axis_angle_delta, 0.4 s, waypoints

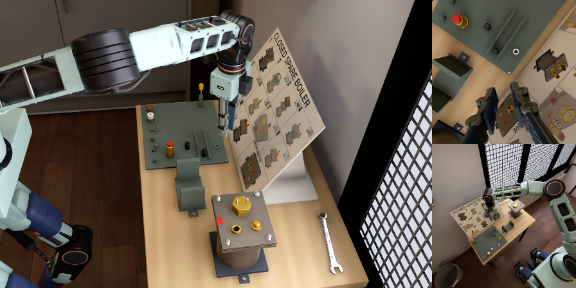R 587 161 925, 0 -1 -100, 56 83 -1, 23. Base. Camera 458 -718 1735, 8 71 -70, 100 -7 5

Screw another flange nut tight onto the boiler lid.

position: -1.3 5.7 -8.1; rotation: 0.04 0.00 1.00 12.5
